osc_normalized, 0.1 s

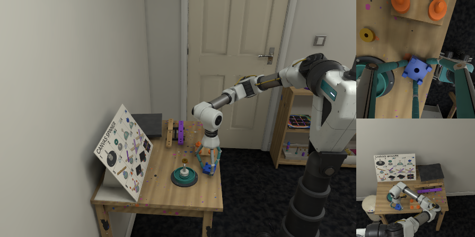R 433 -171 16, 0 0 -100, -94 33 1, 57, tips 0 -29 199, 32 19 200, -34 19 200. Base. Camera 506 871 900, 7 -86 -50, -100 -7 0

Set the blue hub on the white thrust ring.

[0.000, 0.000, 0.000, 0.000, 0.000, 0.000, 0.48, 0.000, 0.020, -0.013, -0.043, -0.024, -0.011, 0.045, -0.024, -0.009, 0.000, 0.000, 0.000]
